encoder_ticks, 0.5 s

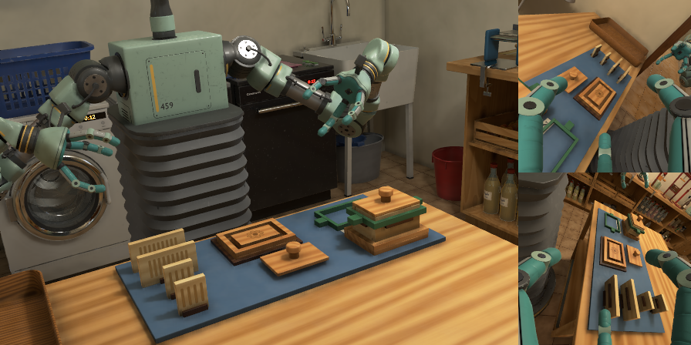R joints -3 53 32 130 -91 102 -160, 316 -261 237, 22 88 -43, 97 -24 0, 111, tips 0 -66 147, 54 31 147, -54 31 147. L joints 32 45 5 113 -108 107 -94, 453 234 275, 27 -87 -42, -36 -50 79, 107, tips 0 66 150, 52 -30 151, -52 -29 151. Torso joints 346. Base. Camera 1539 -467 622, -85 40 -35, 45 89 -8
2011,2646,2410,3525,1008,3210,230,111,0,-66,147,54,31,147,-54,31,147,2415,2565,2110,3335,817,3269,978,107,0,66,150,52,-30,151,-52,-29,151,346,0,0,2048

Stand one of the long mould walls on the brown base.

2442,2692,1828,3443,766,3293,189,86,0,-51,147,43,25,147,-43,25,147,2420,2574,2106,3418,599,3353,1596,140,0,78,146,67,-39,146,-67,-39,146,346,0,0,2048
